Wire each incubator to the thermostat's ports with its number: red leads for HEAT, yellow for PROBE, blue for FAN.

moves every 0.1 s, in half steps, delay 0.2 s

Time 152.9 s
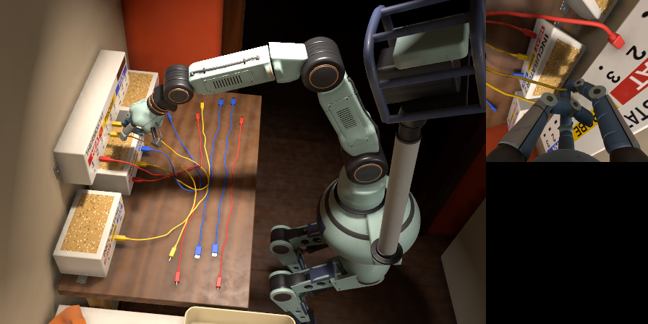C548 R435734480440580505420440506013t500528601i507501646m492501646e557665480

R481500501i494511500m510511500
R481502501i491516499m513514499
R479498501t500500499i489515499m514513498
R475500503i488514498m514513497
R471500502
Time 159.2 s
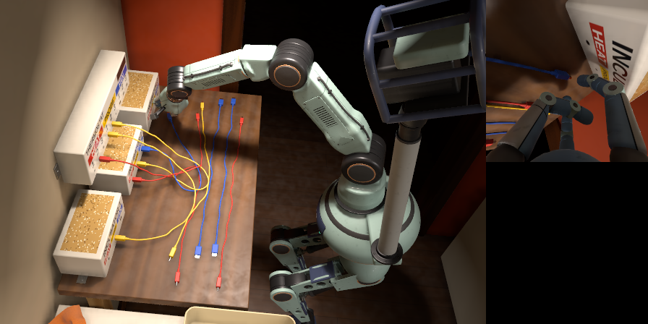C548 R457771548481587546467450580038t500529602i523514647m477513647e543677495

R502522493
R501522497
R499520498
R500516500
R500512500
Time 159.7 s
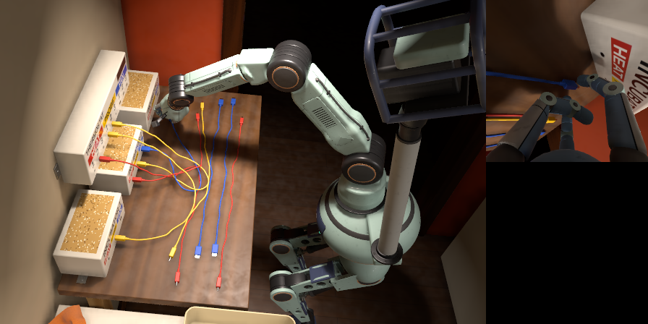C548 R457777546480586546466449579038t500529602i523514647m477513647e541679495

R500508500
hold
hold
hold
hold
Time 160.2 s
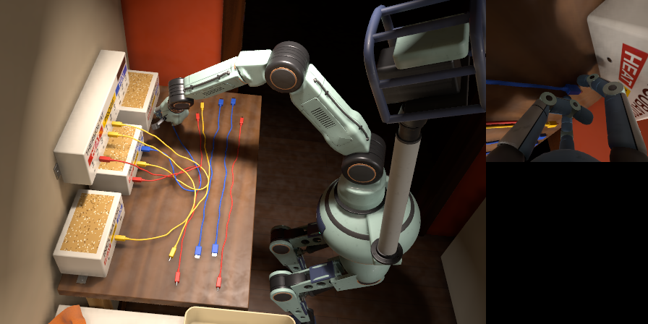C548 R457779546480586546466449579038t500528602i523514647m477513647e541679495

Ri489494501m510494501
Ri481489491m519489491
Ri480488490m520489490
Ri481489488m520489488
Ri481491486m519491486
Ri480494486m520494486
Rm520497487
